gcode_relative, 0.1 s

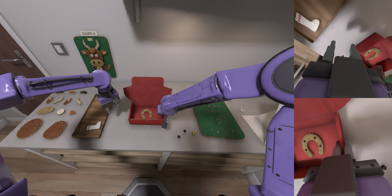R 513 -106 38, 43 -1 -90, -3 -100 0, 13. L 491 198 111, 0 0 -100, 57 -82 1, 45. Base. Head 0 45. Camera 130 0 563, 71 0 -71, 0 -100 0

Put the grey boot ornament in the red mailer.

T1 G91 G1 X0.0 Y0.0 Z0.0 A0.0 B0.0 C0.0 S0.0
T2 G91 G1 X-9.0 Y20.7 Z-2.6 A-0.1 B0.1 C9.4 S44.8
